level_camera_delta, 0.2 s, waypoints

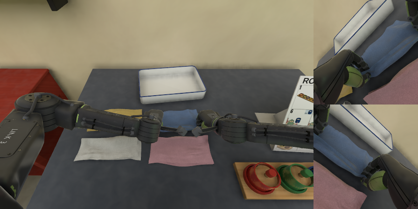R 192 556 332, -2 100 9, -13 -9 99, 0, tips 16 41 123, 21 55 125, 4 52 125, -13 49 121, -28 51 110. L 5 558 336, 1 100 10, -12 10 -99, 0, tips 16 -42 122, 21 -56 125, 4 -58 124, -13 -54 122, -28 -57 109. Base. Head 0 50. Camera 572, 0 77 64, 100 0 0

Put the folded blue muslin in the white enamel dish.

R500500500t502516493i500489496m500495498r500501500l500500500 L500501500500500500499t501488495i500509497m501504499r500501500l500502500 B500500500
